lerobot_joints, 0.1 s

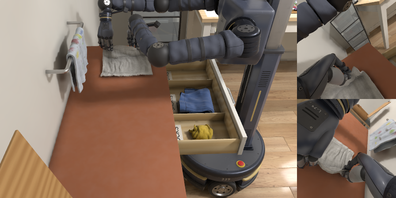R joints 77 17 -61 47 96 -87 -68, 648 -96 820, 0 -5 -100, -9 100 -5, 0, tips 16 39 125, 22 52 126, 8 51 126, -13 47 121, -28 49 110. L joints 83 11 -87 85 90 -52 -12, 504 -135 810, 1 -5 -100, -14 99 -5, 0, tips 14 -37 124, 21 -51 126, 5 -50 126, -13 -47 122, -28 -49 110. Torso joints 539. Base. Camera 406 1213 1550, 2 -77 -63, -100 -3 0
{"right_j1.pos": 77.3, "right_j2.pos": 16.8, "right_j3.pos": -61.1, "right_j4.pos": 47.3, "right_j5.pos": 95.6, "right_j6.pos": -86.7, "right_j7.pos": -68.0, "right_grip.pos": 0, "right_thumb_x.pos": 16.0, "right_thumb_y.pos": 38.8, "right_thumb_z.pos": 125.4, "right_index_x.pos": 21.6, "right_index_y.pos": 52.1, "right_index_z.pos": 126.2, "right_middle_x.pos": 8.1, "right_middle_y.pos": 50.9, "right_middle_z.pos": 125.5, "right_ring_x.pos": -12.5, "right_ring_y.pos": 46.8, "right_ring_z.pos": 121.3, "right_little_x.pos": -27.9, "right_little_y.pos": 48.9, "right_little_z.pos": 109.6, "left_j1.pos": 82.7, "left_j2.pos": 11.5, "left_j3.pos": -87.1, "left_j4.pos": 84.9, "left_j5.pos": 90.1, "left_j6.pos": -51.5, "left_j7.pos": -11.5, "left_grip.pos": 0, "left_thumb_x.pos": 14.0, "left_thumb_y.pos": -37.4, "left_thumb_z.pos": 124.3, "left_index_x.pos": 21.2, "left_index_y.pos": -50.8, "left_index_z.pos": 125.8, "left_middle_x.pos": 5.1, "left_middle_y.pos": -50.0, "left_middle_z.pos": 125.9, "left_ring_x.pos": -12.7, "left_ring_y.pos": -46.5, "left_ring_z.pos": 121.9, "left_little_x.pos": -27.9, "left_little_y.pos": -48.7, "left_little_z.pos": 109.5, "t1.pos": 538.7, "forward.pos": 0.0, "left.pos": 0.0, "turn_left.pos": 0.0}

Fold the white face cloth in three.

{"right_j1.pos": 77.5, "right_j2.pos": 16.6, "right_j3.pos": -61.4, "right_j4.pos": 47.2, "right_j5.pos": 95.4, "right_j6.pos": -86.7, "right_j7.pos": -67.8, "right_grip.pos": 0, "right_thumb_x.pos": 21.2, "right_thumb_y.pos": 82.4, "right_thumb_z.pos": 99.0, "right_index_x.pos": 18.5, "right_index_y.pos": 25.5, "right_index_z.pos": 112.3, "right_middle_x.pos": 4.8, "right_middle_y.pos": 38.4, "right_middle_z.pos": 118.7, "right_ring_x.pos": -12.5, "right_ring_y.pos": 46.7, "right_ring_z.pos": 121.3, "right_little_x.pos": -27.7, "right_little_y.pos": 49.7, "right_little_z.pos": 109.6, "left_j1.pos": 82.7, "left_j2.pos": 14.4, "left_j3.pos": -86.8, "left_j4.pos": 87.4, "left_j5.pos": 92.1, "left_j6.pos": -50.1, "left_j7.pos": -13.7, "left_grip.pos": 0, "left_thumb_x.pos": 21.0, "left_thumb_y.pos": -78.5, "left_thumb_z.pos": 101.0, "left_index_x.pos": 18.5, "left_index_y.pos": -25.1, "left_index_z.pos": 112.9, "left_middle_x.pos": 5.0, "left_middle_y.pos": -36.9, "left_middle_z.pos": 118.6, "left_ring_x.pos": -12.6, "left_ring_y.pos": -46.4, "left_ring_z.pos": 121.8, "left_little_x.pos": -27.8, "left_little_y.pos": -48.7, "left_little_z.pos": 109.5, "t1.pos": 538.6, "forward.pos": -0.1, "left.pos": 0.0, "turn_left.pos": 0.0}
